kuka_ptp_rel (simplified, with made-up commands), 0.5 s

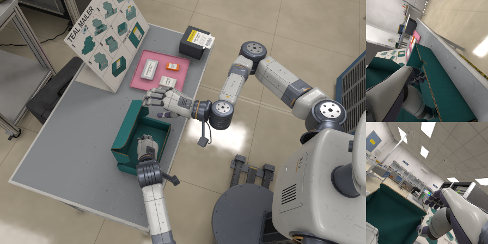R joints 78 41 -75 126 3 -83 78, 602 -99 237, 74 2 -68, 68 3 74, 56, tips 15 12 124, 21 82 126, 4 83 125, -12 83 122, -28 86 109. L joints 65 26 -69 90 68 -53 -39, 617 -10 20, 44 -2 -90, -3 100 -4, 76, tips 13 -1 124, 20 -93 125, 4 -92 125, -12 -93 121, -27 -91 108. Torso joints 585. Base. Camera 435 288 994, 7 -44 -89, -95 -30 7

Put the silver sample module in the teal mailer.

R: PTP_REL {A1 0.83, A2 20.81, A3 4.29, A4 2.53, A5 27.55, A6 15.91, A7 -11.36}
R: GRIP(73.3)
L: PTP_REL {A1 5.88, A2 4.22, A3 3.63, A4 8.98, A5 5.22, A6 -8.77, A7 5.57}
L: GRIP(85.8)
L: SET_thumb({thumb_x 0.7, thumb_y 4.6, thumb_z -0.4})
L: SET_index({index_x 0.3, index_y -4.4, index_z -0.6})
L: SET_middle({middle_x 0.0, middle_y -3.4, middle_z 0.0})
L: SET_ring({ring_x 0.0, ring_y -4.0, ring_z 0.1})
L: SET_little({little_x -0.1, little_y -1.5, little_z -1.2})
SET_torso({t1 1.7})
